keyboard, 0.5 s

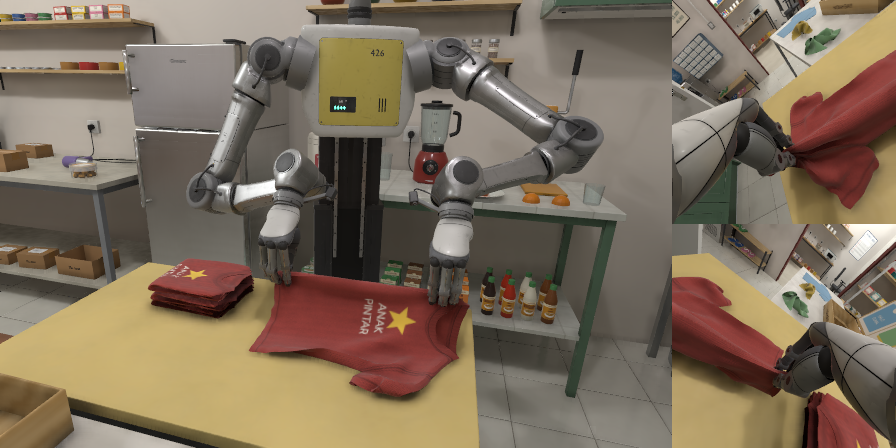R -100 375 790, 0 100 0, -27 0 -96, 0, tips 17 41 135, 26 55 136, 5 54 136, -11 51 132. L 200 370 707, 0 100 0, 27 0 96, 2, tips 16 -37 135, 26 -54 136, 6 -56 136, -11 -53 132. Base. Camera 472, 1 31 95, 100 -2 0

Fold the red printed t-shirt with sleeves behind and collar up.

R> a9 r24 s25 k1 L> a7 r29 s27 k1 j1 x2
